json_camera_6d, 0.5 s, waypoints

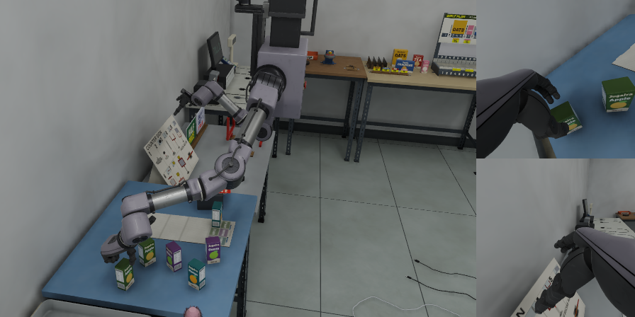R -301 -259 2106, -69 51 51, 7 -65 75, 96, tips 15 -12 123, 26 105 124, 5 106 125, -16 106 122, -40 102 103. L -369 323 1354, 4 79 61, 93 20 -32, 48, tips 15 -15 125, 23 -78 126, 5 -78 125, -11 -40 66, -27 -38 59. Base. Camera 1865, 3 -88 -47
{"right": {"position": [-0.301, -0.259, 2.106], "rotation": [-0.717, -0.558, -0.417, 0.072, -0.655, 0.752], "gripper": 0.096, "thumb": [0.015, -0.012, 0.123], "index": [0.026, 0.105, 0.124], "middle": [0.005, 0.106, 0.125], "ring": [-0.016, 0.106, 0.122], "little": [-0.040, 0.102, 0.103]}, "left": {"position": [-0.369, 0.323, 1.354], "rotation": [0.371, -0.576, 0.729, 0.928, 0.199, -0.316], "gripper": 0.048, "thumb": [0.015, -0.015, 0.125], "index": [0.023, -0.078, 0.126], "middle": [0.005, -0.078, 0.125], "ring": [-0.011, -0.040, 0.066], "little": [-0.027, -0.038, 0.059]}, "base": [0.000, 0.000, 0.000]}

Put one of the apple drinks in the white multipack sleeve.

{"right": {"position": [-0.301, -0.259, 2.106], "rotation": [-0.717, -0.558, -0.417, 0.072, -0.654, 0.753], "gripper": 0.096, "thumb": [0.015, -0.012, 0.123], "index": [0.026, 0.105, 0.124], "middle": [0.005, 0.106, 0.125], "ring": [-0.016, 0.106, 0.122], "little": [-0.040, 0.102, 0.103]}, "left": {"position": [-0.370, 0.352, 1.372], "rotation": [0.370, -0.573, 0.731, 0.928, 0.198, -0.315], "gripper": 0.040, "thumb": [0.015, -0.019, 0.125], "index": [0.023, -0.074, 0.125], "middle": [0.005, -0.073, 0.125], "ring": [-0.011, -0.041, 0.066], "little": [-0.027, -0.038, 0.060]}, "base": [0.000, 0.000, 0.000]}
